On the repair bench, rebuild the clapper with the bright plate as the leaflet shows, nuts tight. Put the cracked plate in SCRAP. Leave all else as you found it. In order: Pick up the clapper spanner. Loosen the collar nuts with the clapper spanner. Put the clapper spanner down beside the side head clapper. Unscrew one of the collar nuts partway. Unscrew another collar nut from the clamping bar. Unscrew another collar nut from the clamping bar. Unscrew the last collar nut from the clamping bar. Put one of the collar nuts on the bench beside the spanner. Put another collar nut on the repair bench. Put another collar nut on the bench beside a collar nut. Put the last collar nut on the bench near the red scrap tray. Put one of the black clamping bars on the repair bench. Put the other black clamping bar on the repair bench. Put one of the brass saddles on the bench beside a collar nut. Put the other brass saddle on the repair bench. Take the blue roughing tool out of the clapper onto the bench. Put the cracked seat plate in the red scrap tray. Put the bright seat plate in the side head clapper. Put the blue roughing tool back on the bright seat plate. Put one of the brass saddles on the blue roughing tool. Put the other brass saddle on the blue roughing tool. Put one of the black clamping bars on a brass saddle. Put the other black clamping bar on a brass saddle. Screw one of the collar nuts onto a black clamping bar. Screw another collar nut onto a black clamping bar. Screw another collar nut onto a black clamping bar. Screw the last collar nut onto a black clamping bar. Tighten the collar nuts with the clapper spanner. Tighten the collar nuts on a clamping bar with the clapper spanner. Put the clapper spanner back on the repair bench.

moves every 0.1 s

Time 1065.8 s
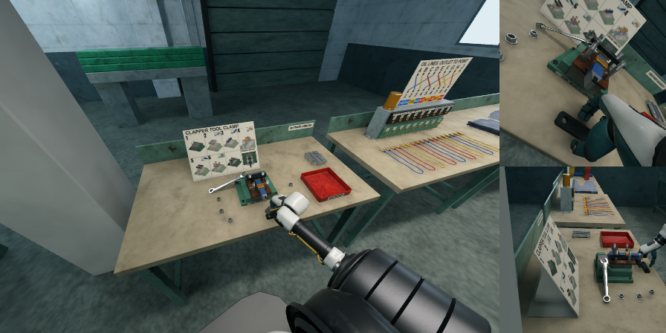C540 R533673364500600500471500596043t515518624i524575625m507575625r490541564l479539558e580623271

R496460505l500500502
R493449510
R490444514r500500501
R487442518
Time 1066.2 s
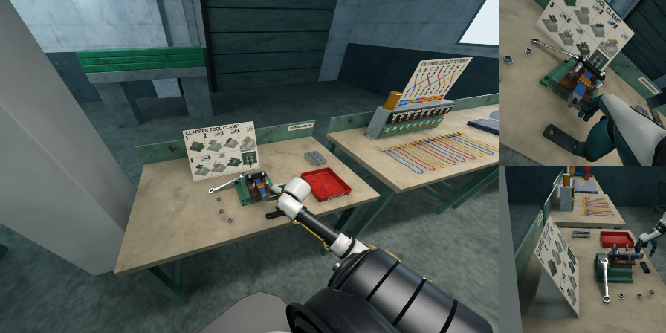C540 R531655368500600500471500596043t515518624i524575625m507576625r490541566l479539560e585616279

R486444520
R484447524
R482454528
R478467534
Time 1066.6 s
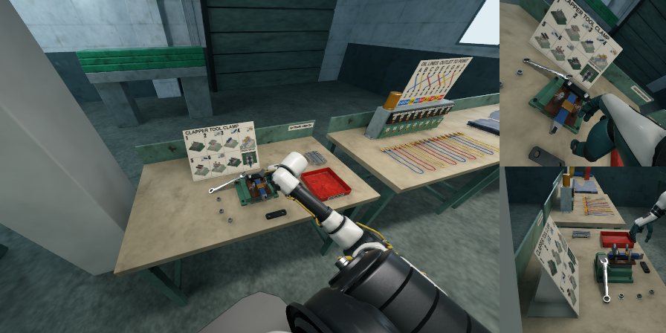C540 R526635377500600500471500596043t515518624i524575625m507576625r490541566l479539560e577615293

R475483539
R472502542
R472515542
R474523539501500500500
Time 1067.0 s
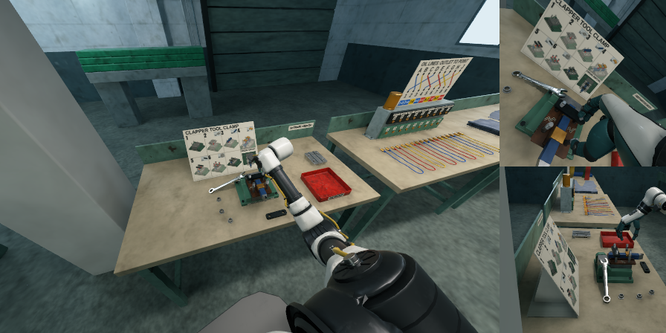C540 R516634393500600499471501596043t515518624i524575625m507576625r490541566l479539560e552618303

R478525534
R486527521
R494526509
R499520501
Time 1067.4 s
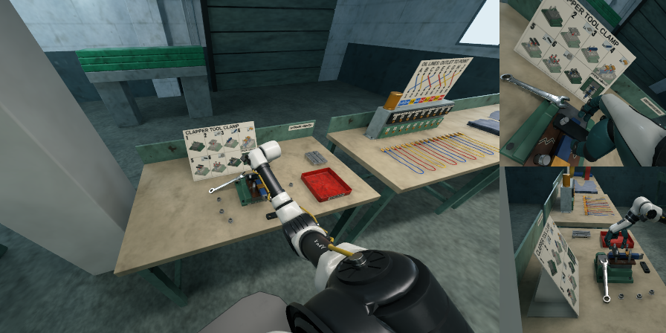C540 R510644402500600499470501596043t515518624i524575625m507576625r490541566l479539560e540617306

R501512499501500500500
hold
hold
hold
Rt500505500i500495500m500495500
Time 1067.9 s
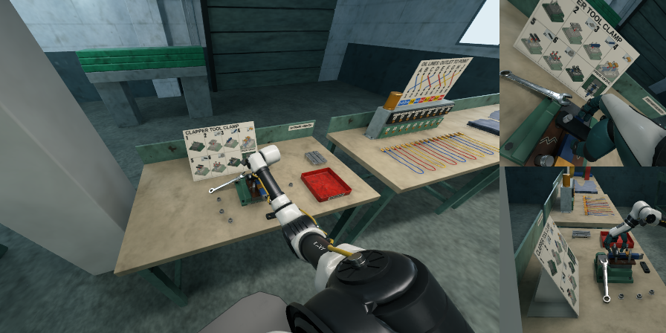C540 R510647403500600500470500596043t515518624i524575625m507576625r490541566l479539560e540618305

hold
Rt500505500i500495500m500495500
Rt500504500i500495500m500495500
Rt500504500i500495500m500495500
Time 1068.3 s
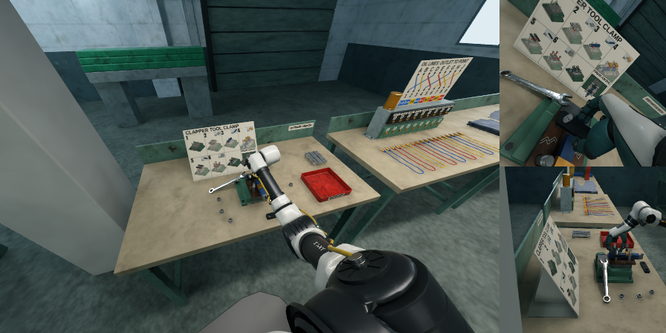C540 R510647403500600500470500596031t515524624i524569625m507569625r490541566l479539560e540618305

Rt500504500i500495500m500495500
Rt500504500i500495500m500495500
Rt500501500i500499500m500499500
Rt501509498i499497499m499496498r500500499l500500499
Rt501517495i499493497m499493496r500500497l501500497
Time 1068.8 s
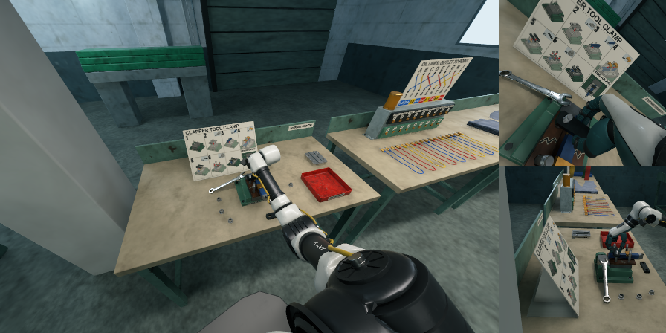C540 R510647403500600500470500596025t515526625i524566626m507566626r490541566l478539560e540618305

Rt502522493i499490497m499490496
R500497498r500500497l501500497
R500495499i499489497m500489496r500500497l501500498
R499492499l500500498
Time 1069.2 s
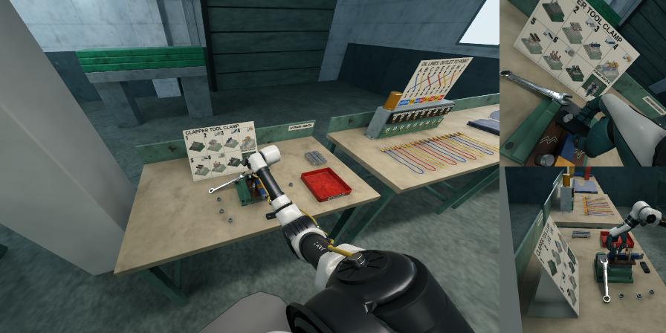C540 R510647403500600500470500596023t515528624i524565625m506565625r490541562l479539556e540618305

R499488499i498489497r500500497l500500498
R499485498
R500484498r500501497l500501498
R500482498
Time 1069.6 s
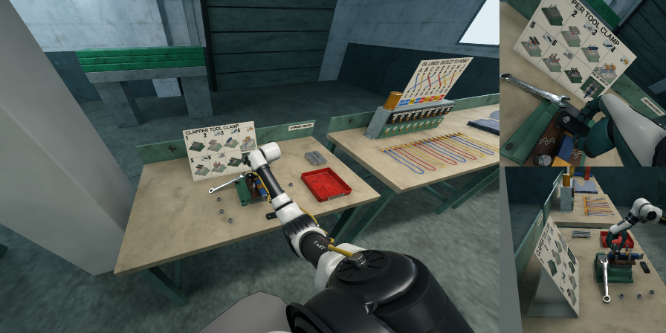C540 R510643402500600500470500596023t515527624i523565625m507565625r490541559l479540554e540617306

R500481497m499490496r500501498l500501498
R498479488
R496479476r499501498l500501498
R494484462
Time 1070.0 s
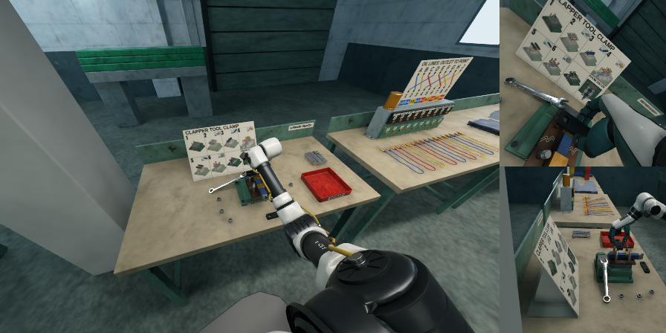C540 R509637398500600500470500596023t515527624i523565625m506565625r490542557l478541552e542618305

R493491453
R492497447
R491498445
R491498445
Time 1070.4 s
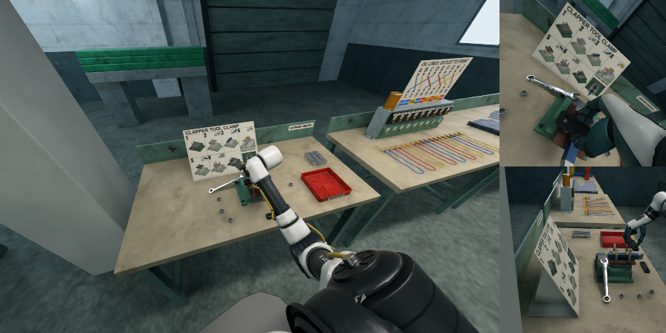C540 R507635382500600501471499596023t515527624i523565625m506565625r490542556l478542551e545626294

R492500447
R493507452
R494517460
R495532472
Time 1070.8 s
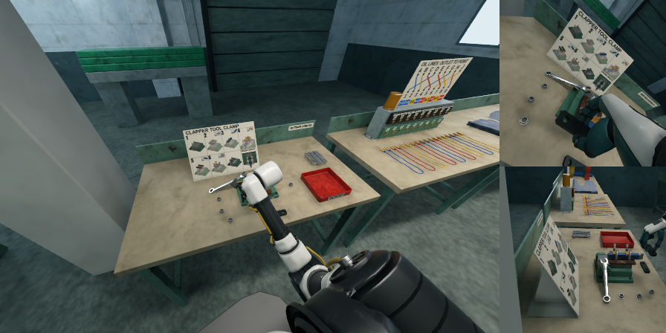C540 R504638362500600501471499596023t515527624i523565625m506565625r490542556l478542551e543633279

R496545483
R498553489
R498554490
R499550492t501520494r500501500
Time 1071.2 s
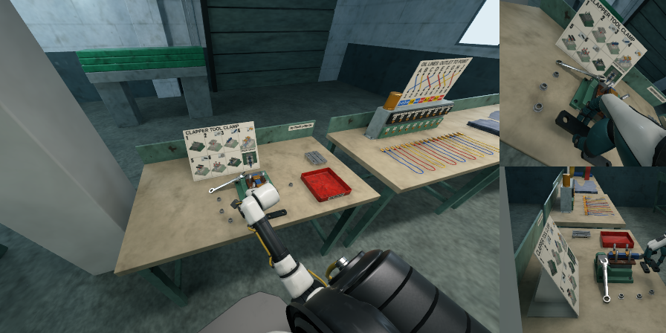C540 R504657356500600500471500596023t515527624i523565625m506565625r490542556l478542551e544636266

R498546493
R499536496
R499526498
R499514500
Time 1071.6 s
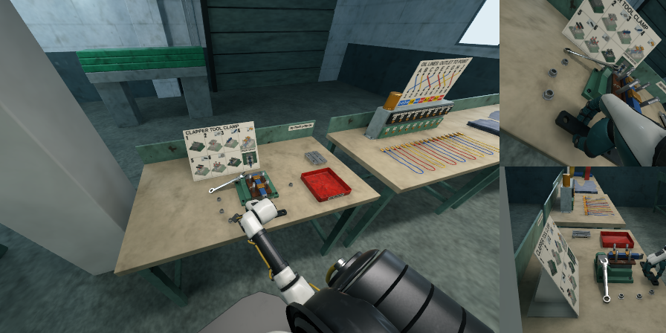C540 R503673355500600500470500596023t515527624i523565625m506565625r490543556l478542551e544637260

R499507500
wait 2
R500500499t501515496i499492498m500492498
Rt500505499i500497499m500497499
Rt500499500i500501500m500501500
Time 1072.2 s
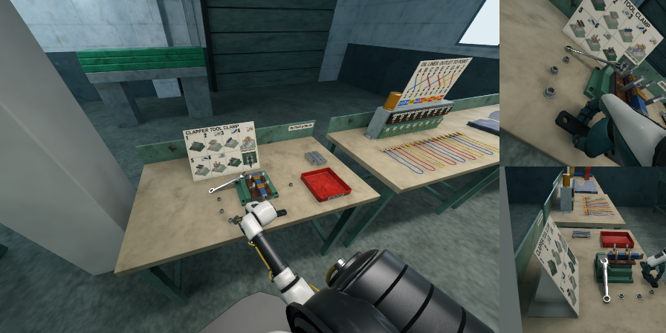C540 R503675355500600500470500596024t515526624i524566625m506566625r490543556l478542551e544637260

Rt500497500i500503500m500503500
Rt500495500i500505500m500505500
Rt500491500i500510500m500510500r500498504l500499504
Rt500491500i500510500m500510500r500499504l500499503
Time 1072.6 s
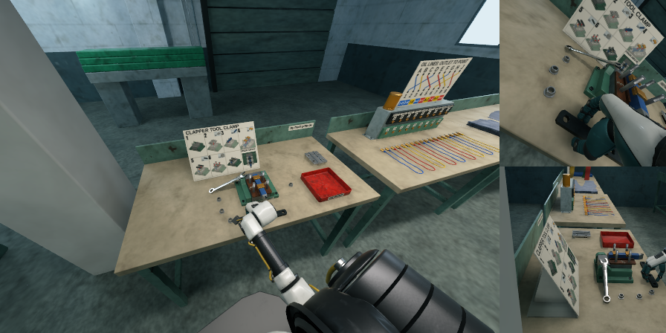C540 R503675355500600500471500596038t515520624i524573625m506573625r490542558l478541553e544637260

Rt500492500i500509500m500508500r500498507l501498506
Rt500498500m500505500l500500503
Rt500502500r500499505l500500503
R499498500i500501500r500500502l500500502
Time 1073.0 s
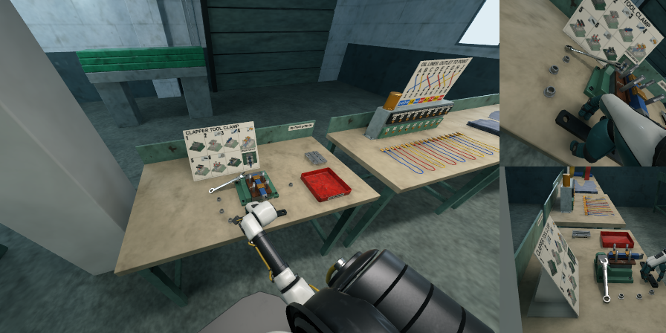C540 R503675355500600500470500596048t515516624i524579625m506579625r490540565l478540557e544637260

R499492500t500508500i500498500m500498500l501499502
R499484500t501517497i499492499m500492498r500501498l501500499
R498479500t502525494i499487498m499487497r500500497l501501498
R499481499t500494501i500499501m500499501r500500502l500500501
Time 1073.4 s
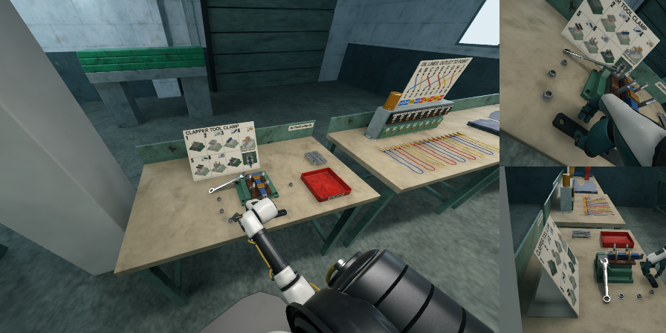C540 R503670355500600500471500596018t516536621i523569624m506570623r490541563l479540557e544637261

R499487499i501504501r500500502
Rt499483503r500500502
Rr500500501
hold
hold
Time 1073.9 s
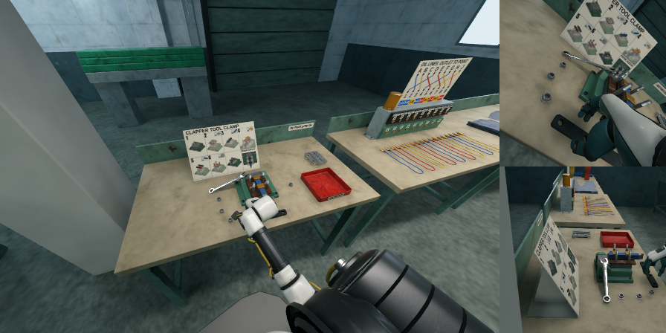C540 R503668355500600500470500596042t515518624i524575625m506575625r490540566l478539559e544637261

hold
hold
R498499501
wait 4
Rt500497501i499505501m500496498
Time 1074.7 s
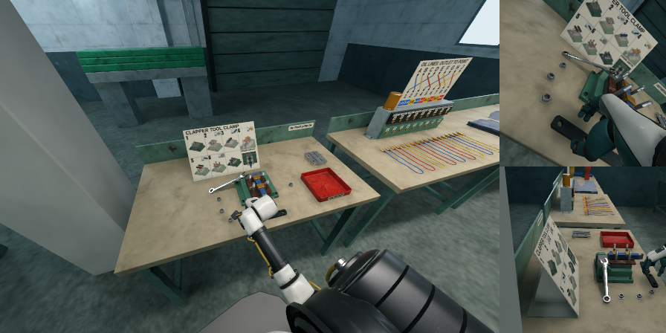C540 R503668355500600500470500596042t515518624i524575625m506575625r490540566l478539559e543637262

Rt500488502i497514502m499482487
Rt500478500i495522500m499470468
Rt500475498i494523498m500476459
Rt500481497i494516497m501488465
